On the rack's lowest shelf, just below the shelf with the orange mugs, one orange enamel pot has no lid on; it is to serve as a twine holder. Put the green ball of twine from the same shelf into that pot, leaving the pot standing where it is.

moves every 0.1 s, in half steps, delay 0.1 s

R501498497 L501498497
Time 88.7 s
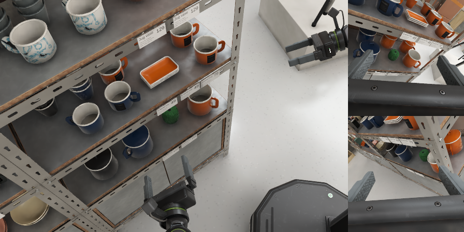C557 R573692427407537500518544588110e679625414 L475689334483527595587459527110e555671266

R501500497 L501500497
R502508499e500510500 L502508499e500508500
R502516499e500518500 L502516499e500520500
R501524497e501528502 L502524499e500528500
R501532497e500534500 L501532497e500536500
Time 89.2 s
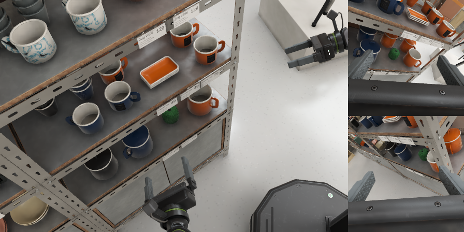C557 R573695427407537500518544588110e679627414 L475692334483527595587459527110e555673266

R501540497e499542498 L501540497e500540500
R501548497e497548495 L501548497e498540501
R504548498e497548495 L501548497e498540501
R504544498e498544496 L502544499e498540501
R501540497e500542500 L502540499e500540500
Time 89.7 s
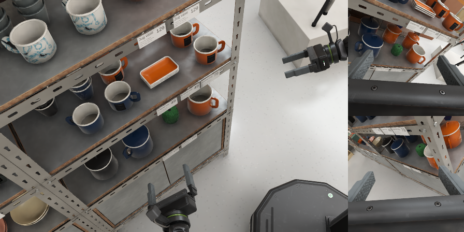C557 R574708427407537500518544588110e679639413 L475705334483527595587459527110e555683266

R501538497e498542501 L502538499e500540500
R502536499e499538503 L501536497e500540500
R502536499e501538502 L501536497e500540500
R501540497e500542500 L501540497e500540500
R501538497e500542500 L501538497e500540500
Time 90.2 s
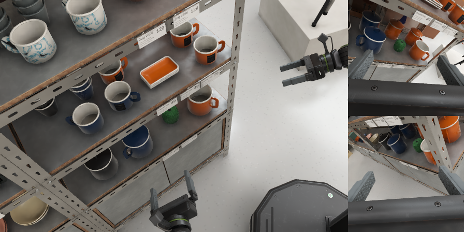C557 R573719427407537500518544588110e679650413 L475716334483527595587459527110e555695266

R502536499e501538502 L501536497e500540500
R502538499e500540500 L502538499e500540500
R502538499e500540500 L502538499e500540500
R501538497e500542500 L502540499e500540500
R501538497e500540500 L501538497e500540500
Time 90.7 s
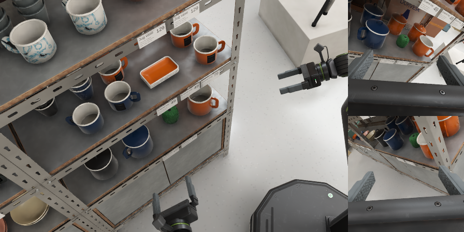C557 R573730427407537500518544588110e679662413 L475727334483527595587459527110e555706266

R501538497e500540500 L501538497e500540500
R502540499e500542500 L501538497e500540500
R502540499e500542500 L502540499e500540500
R502538499e500540500 L502538499e500540500
R501536497e501538502 L502536499e500540500
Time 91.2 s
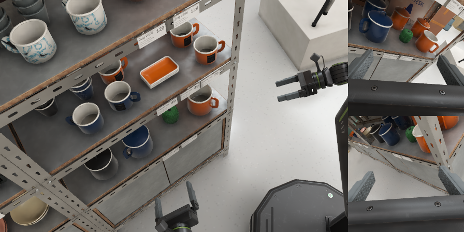C557 R573742427407538500518544588110e679673413 L475739334483527595587459527110e555717266

R501536497e501540502 L501538497e500540500
R502538499e501540502 L501538497e500540500
R502538499e500540500 L501538497e500540500
R502538499e500540500 L502538499e500540500
R501536497e501538502 L502538499e500540500
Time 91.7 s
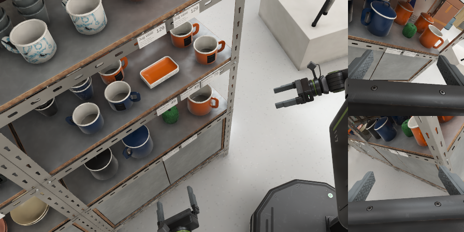C557 R574752427407537500518544588110e679684413 L475750334483527595587459527110e555729266

R501532497e502534504 L502532499e500540500
R502524499e502526508 L501522497e500536500
R502514499e500516504 L501514497e500522500
Re500508500 Le500508500
L502502499
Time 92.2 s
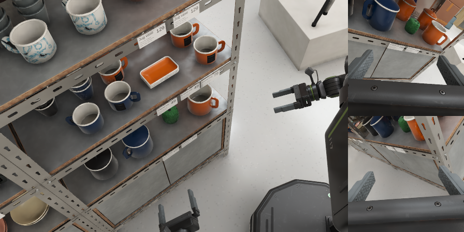C557 R574759427407538500518544588110e679692415 L475756334483527595587458527110e555738266

hold
R500500500
hold
R499500498500500500486
R481510503499508498500
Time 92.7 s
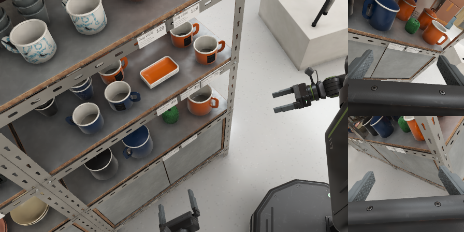C557 R573759427407538500518544588110e679692415 L475757334483527595587458527110e555738266

R455522509496520497500
R431532509492528497500
R414536506489532496500
R406532499487532495500
R403526492482530495500
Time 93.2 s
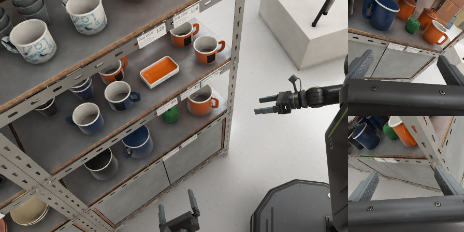C557 R556767429410541518538549578096e671710406 L475757334483527595587458527110e555738266

R399518485481526498500
R398512479484522499500
R396506475488518499500
R396502475493514499500
R398500479498512496500
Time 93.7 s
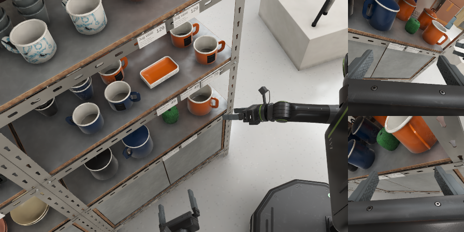C557 R527771424417545531554558560096e646733391 L475757334483527595587458527110e555738266

R397498481504510494500
R396498484510510488500
R396498488516510483500
R405496493522510481500
R415496499524510477500
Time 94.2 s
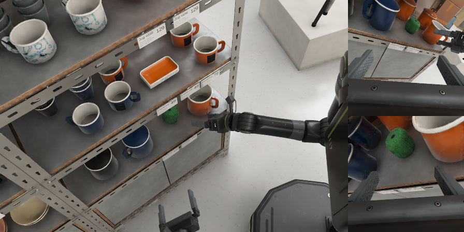C557 R498771420426550544566546559096e614743382 L475757334483527595587458527110e555738266

R431498505524510477500 L502498499
R444498509523510475500
R456496510523512473500
R464494513523512475500
R473494513521510479500
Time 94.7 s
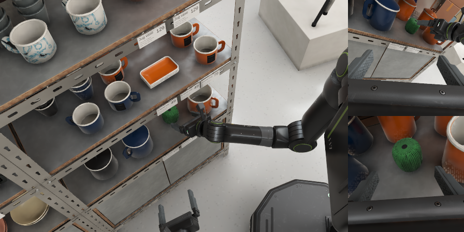C557 R481771422444554563580515558096e586741378 L475757334483527595587458527110e555738266

R482494509516510483500
R491494504508506489500
hold
hold
hold
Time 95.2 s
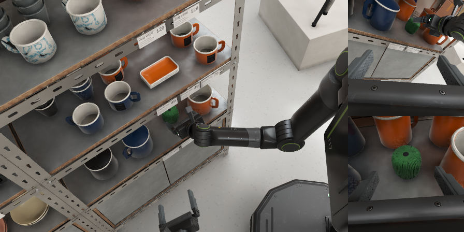C557 R477770424454553571584500555096e575738378 L475757334483527595587458527110e555738266

hold
hold
R487512524
R470526548
R460534560
R462534559
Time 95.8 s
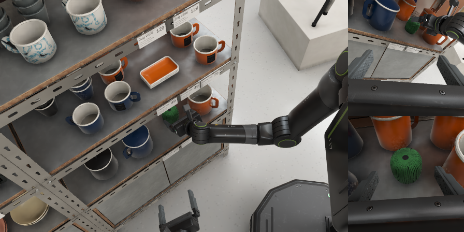C557 R474773429454553571584500555096e572737383 L475757334483527595587458527110e555738266

R470524548
R480516532
R492506515
R499500503
hold
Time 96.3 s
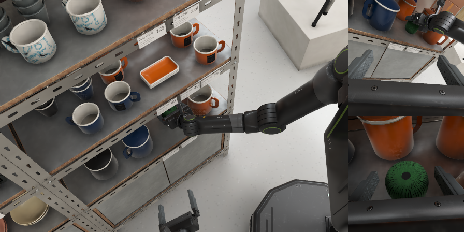C557 R466780440454553571584500555096e562732392 L475757334483527595587458527110e555738266

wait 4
R504496498
hold
hold
hold
R500498500500500500462
hold
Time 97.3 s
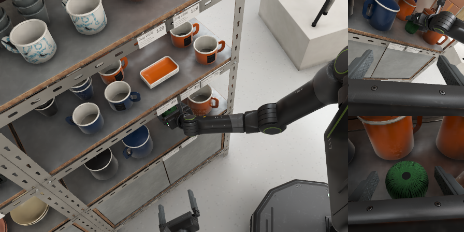C557 R466780440454553571584500555096e562732392 L475757334483527595587458527110e555738266

hold
hold
hold
hold
hold
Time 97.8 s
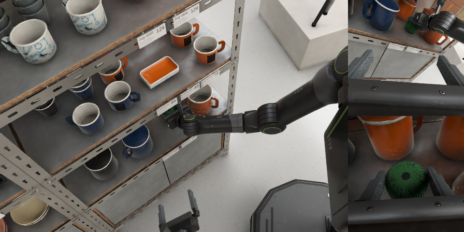C557 R466780440454553571584500555069e562732392 L475757334483527595587458527110e555738266

hold
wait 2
R508484498506502504500
R514468497513504509500
R520452495522506514500
R525442492528508515500
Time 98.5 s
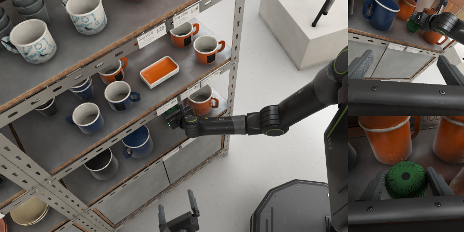C557 R468775440453546575585500553069e564733391 L475757334483527595587458527110e555738266

R524444495525506515500
R519456497520504513500
R511476499
hold
hold
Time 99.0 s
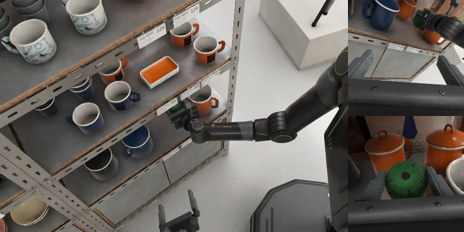C557 R472765439452528583587500550069e570736386 L475757334483527595587458527110e555738266

hold
R513474498510502506500
R528448498519504511500
R543428501521508512500
R555420507521510512500
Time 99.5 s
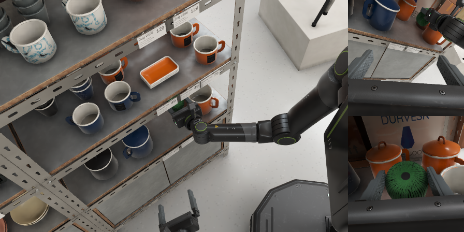C557 R476758439453518586588500548069e573737384 L475757334483527595587458527110e555738266

R565434519515512508500
R570458530510514502500
R571488536504514498500
R569512537497516495500
R554536534490514494500
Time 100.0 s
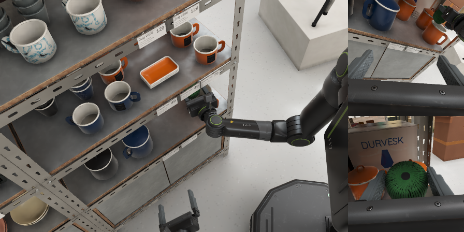C557 R494747446464509593593499537069e586741384 L475757334483527595587458527110e555738266

R538554528484512494500
R521562521478512495500
R508558516473510495500
R500546513471508494500
R498532510471506494500
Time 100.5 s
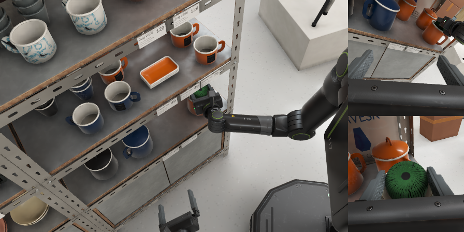C557 R501762452475529592596499526069e588741390 L475757334483527595587458527110e555738266

R499520507475504494500
R499512503483504497500
R499508503488504497500
R501506502490502498500
hold
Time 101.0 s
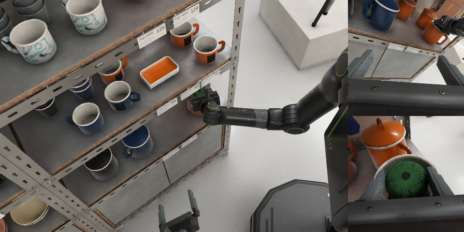C557 R501767454480547586597500522069e584740395 L475757334483527595587458527110e555738266

hold
R502498499500500500510
R500498500500500500504
R500498500
hold
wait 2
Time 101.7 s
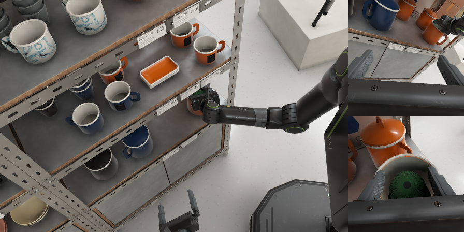C557 R501767454480548585597500522073e584739396 L475757334483527595587458527110e555738266

hold
hold
R504496494503498501500
R504490489508496503500
R506484484515494504500
